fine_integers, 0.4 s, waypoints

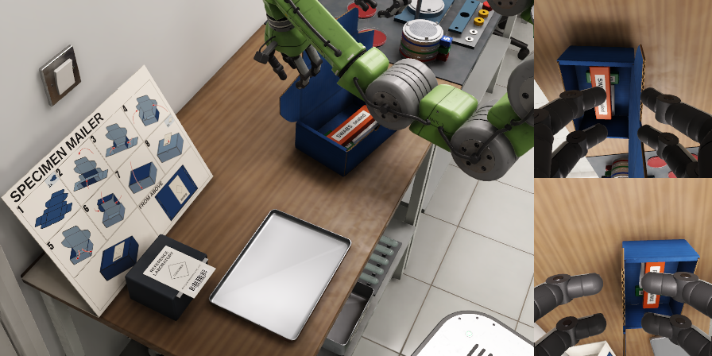R 627 -173 232, -2 25 -97, -100 -1 2, 28, tips 18 -22 131, 18 22 131, -18 22 131, -18 -22 131. L 604 143 247, -2 -26 -96, 100 0 -2, 28, tips 18 22 147, 18 -22 147, -18 -21 147, -18 22 147. Base. Camera -123 1032 1129, 46 -51 -72, -74 -67 0
62668,-17300,23214,-21006,20866,2935,2762,1850,-2201,13073,1842,2161,13053,-1842,2222,13060,-1842,-2188,13076,60364,14292,24725,20811,20971,-3060,2789,1845,2192,14688,1842,-2198,14666,-1842,-2138,14675,-1842,2154,14680,0,0,0

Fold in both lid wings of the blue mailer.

62705,-17332,23186,-21017,20870,2944,2760,1850,-2195,13074,1842,2170,13045,-1842,2299,13090,-1842,-2197,13068,62364,14468,24679,20773,20999,-2938,2786,1845,2184,14728,1842,-2161,14719,-1842,-2173,14684,-1842,2190,14689,-13,14,1
